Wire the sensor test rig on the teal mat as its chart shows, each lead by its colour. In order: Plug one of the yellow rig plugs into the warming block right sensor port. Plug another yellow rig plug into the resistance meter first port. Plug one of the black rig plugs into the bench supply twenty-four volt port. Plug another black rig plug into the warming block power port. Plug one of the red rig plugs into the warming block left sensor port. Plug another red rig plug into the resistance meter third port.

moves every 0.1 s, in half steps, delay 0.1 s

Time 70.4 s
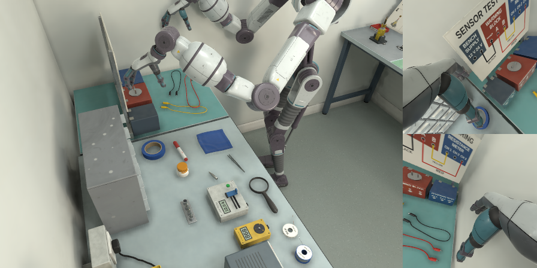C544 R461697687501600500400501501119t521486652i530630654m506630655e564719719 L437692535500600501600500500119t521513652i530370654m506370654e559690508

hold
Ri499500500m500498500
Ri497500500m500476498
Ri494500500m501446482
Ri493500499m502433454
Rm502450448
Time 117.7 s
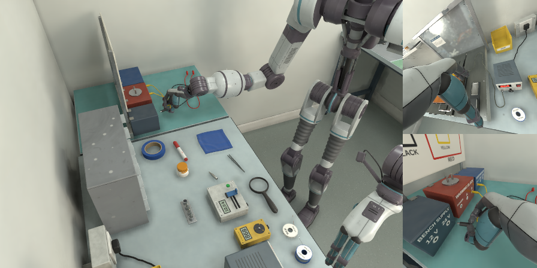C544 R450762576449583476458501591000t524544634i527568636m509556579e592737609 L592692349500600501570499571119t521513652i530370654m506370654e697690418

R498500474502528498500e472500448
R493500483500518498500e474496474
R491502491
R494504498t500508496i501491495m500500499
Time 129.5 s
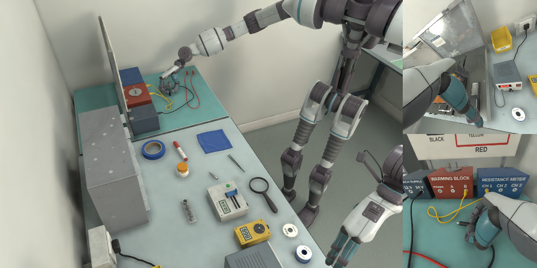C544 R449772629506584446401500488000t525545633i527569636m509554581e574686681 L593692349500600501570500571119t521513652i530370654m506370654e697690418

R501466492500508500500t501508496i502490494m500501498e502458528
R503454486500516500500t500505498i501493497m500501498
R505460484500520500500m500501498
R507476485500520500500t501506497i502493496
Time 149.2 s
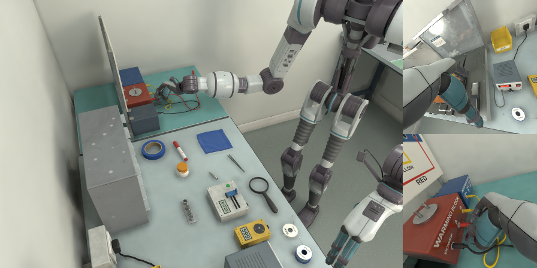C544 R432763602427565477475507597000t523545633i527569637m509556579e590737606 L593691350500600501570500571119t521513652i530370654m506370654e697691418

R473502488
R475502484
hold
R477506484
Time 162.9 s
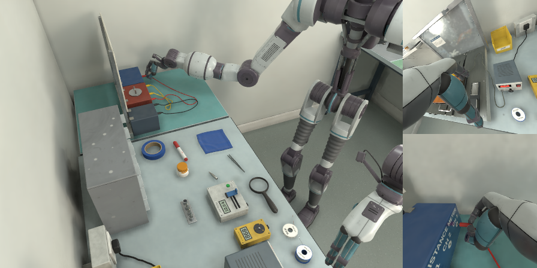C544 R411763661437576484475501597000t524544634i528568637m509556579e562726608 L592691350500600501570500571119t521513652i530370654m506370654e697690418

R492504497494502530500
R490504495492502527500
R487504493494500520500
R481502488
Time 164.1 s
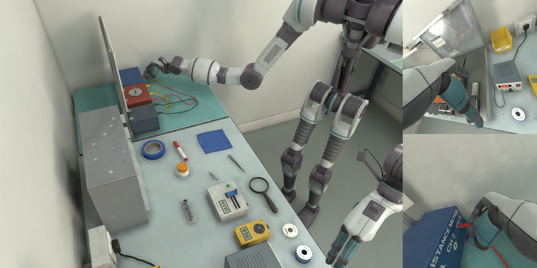C544 R408763660423560480476500597000t522544634i528568636m509556579e564728604 L593691350500600501570500571119t521513652i530370654m506370654e697690418

R500502500e503500510
R502502500e503500510
R500500500e502500504
Re500502502
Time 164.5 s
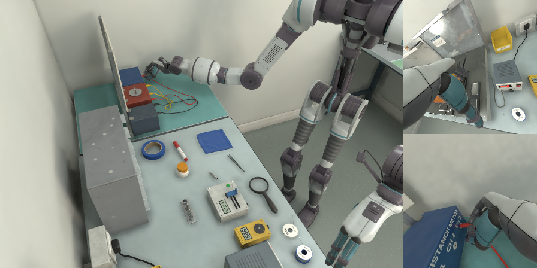C544 R408763660423561480475500597000t522544634i528568636m509556579e565728606 L593691349500600501570500571119t521513652i530370654m506370654e697690418

Rt504518491i503483490m500500499
Rt503514493i502486493
R500500500t503512494i502489494m500500498
Rt503508495i501493495m500499502
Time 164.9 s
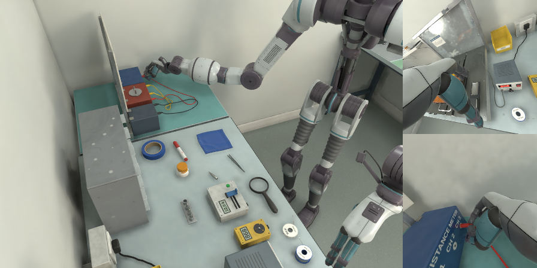C544 R409763660423561480476500597000t523544635i528567637m509556578e565728606 L592691349500600501570500571119t521513652i530370654m506370654e697690418

R500500500t502502497i499501497m500498509
Rt501498499i499507499m500499509
Rt501497499i499508499m500498510
Ri499508501m500500507
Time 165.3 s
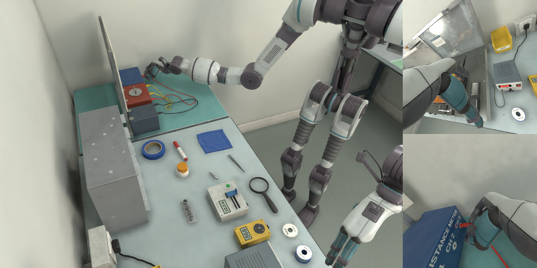C544 R408763660423561480475500597000t524543633i528571635m509554586e565728606 L592692349500600501570499571119t521513652i530370654m506370654e697690418

Ri499503500m500500506
hold
R502498500t500498500i500501500
R508488499i500501500
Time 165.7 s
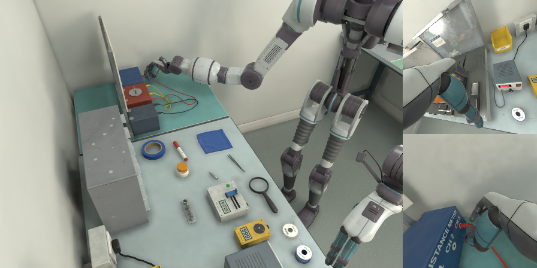C544 R409763660423561480476500597004t524541633i526576635m509554593e565728606 L592691349500600501570500571119t521513652i530370654m506370654e697690418

R518474499
R539460495500496496500
R559452491502492494500
R580444482505484490500
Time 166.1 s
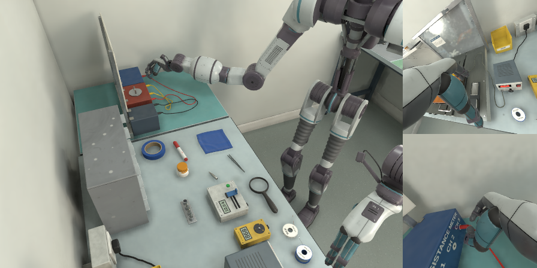C544 R414757659424562480474500597006t524539633i526577635m509554593e573731608 L592692349500600501570499571119t521513652i530370654m506370654e697690418

R594444473505478486500
R603444470505474482500e598512578
R603450466508472481500e594502584
R593456469508470481500
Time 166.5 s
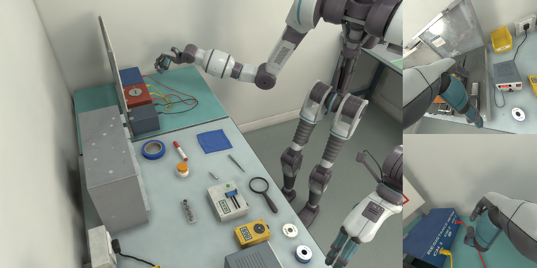C544 R434746654434570473461499592006t524539633i526577635m509554593e593735620 L593692349500600501570500571119t521513652i530370654m506370654e697690418

R578466472507472483500
R556478482507478487500
R533486489505482488500
R512494495
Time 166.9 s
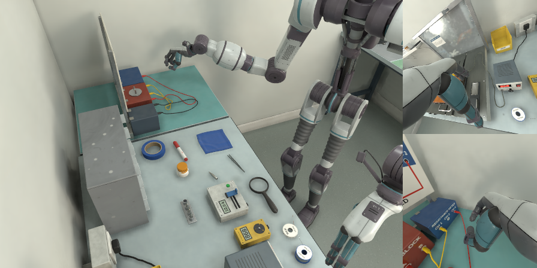C544 R449740648447578467447499585006t524539633i526577635m509554593e602733631 L593692349500600501570500571119t521513652i530370654m506370654e697690418

hold
R500502500
R500500500500498500500
hold
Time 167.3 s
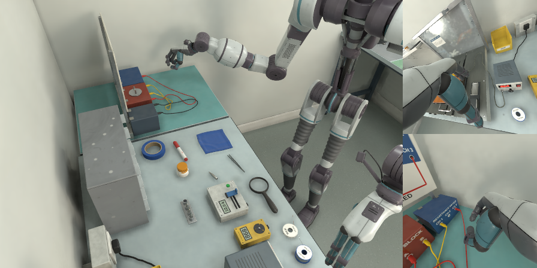C544 R450740648450580466444500583006t524539633i526577635m509554593e603732633 L592691349500600501570500571119t521513652i530370654m506370654e697690418

hold
hold
hold
hold
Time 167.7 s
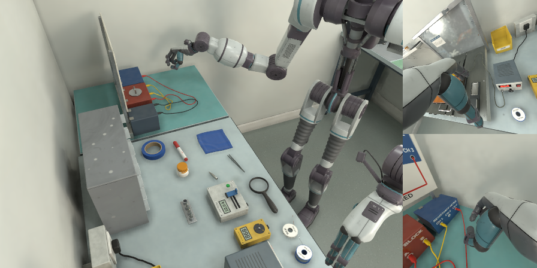C544 R450740648450579466444500583006t524539633i526577635m509554593e603732633 L592691349500600501570500571119t521513652i530370654m506370654e697690418

hold
hold
hold
hold
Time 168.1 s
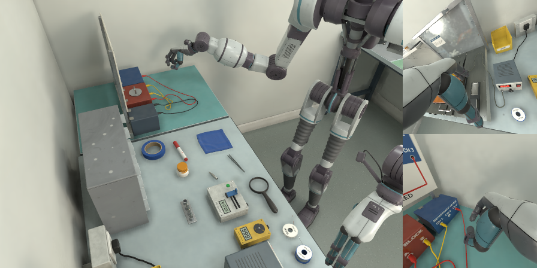C544 R450740648450579466444500583006t524539633i526577635m509554593e603732633 L592691349500600501570500571119t521513652i530370654m506370654e697690418

done
